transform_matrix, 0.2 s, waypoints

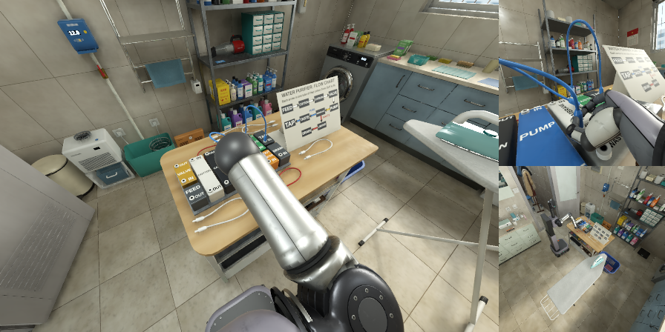R 580 -284 844, 79 38 -48, 54 -79 27, 1, tips 21 29 90, 15 48 92, 6 38 53, -8 37 47. Base. Head -28 48. Camera 120 -39 1373, 59 -32 -74, -47 -88 0
matrix: 0.275 0.542 0.794 0.580 0.475 -0.794 0.378 -0.284 0.836 0.273 -0.476 0.844; gripper: 0.001; thumb: 0.021 0.029 0.090; index: 0.015 0.048 0.092; middle: 0.006 0.038 0.053; ring: -0.008 0.037 0.047
base: 0.000 0.000 0.000
head: -0.494 0.836

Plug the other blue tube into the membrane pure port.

matrix: 0.272 0.542 0.795 0.580 0.476 -0.794 0.378 -0.284 0.836 0.276 -0.474 0.846; gripper: 0.002; thumb: 0.021 0.028 0.090; index: 0.015 0.050 0.092; middle: 0.006 0.037 0.054
head: -0.492 0.836
